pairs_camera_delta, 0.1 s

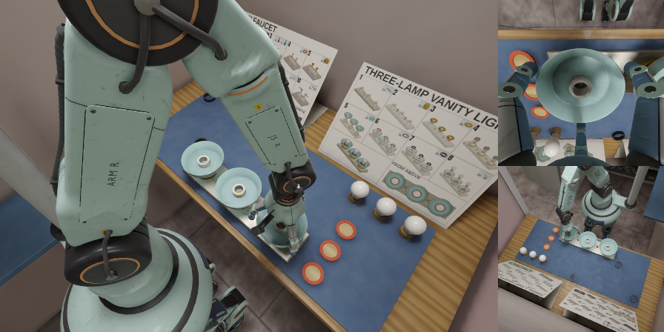R 84 145 673, 4 57 82, -28 -78 55, 138, tips 0 -77 147, 67 39 147, -66 39 147. Base. Camera 743, -4 -57 -82

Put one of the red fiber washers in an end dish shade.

position x=-1 y=-5 z=-8 grip=+1 thumb thumb_x=+0 thumb_y=+0 thumb_z=+0 index index_x=-1 index_y=+0 index_z=+0 middle middle_x=+0 middle_y=+0 middle_z=+0 | base forward=+0 left=+0 turn_left=+0.0
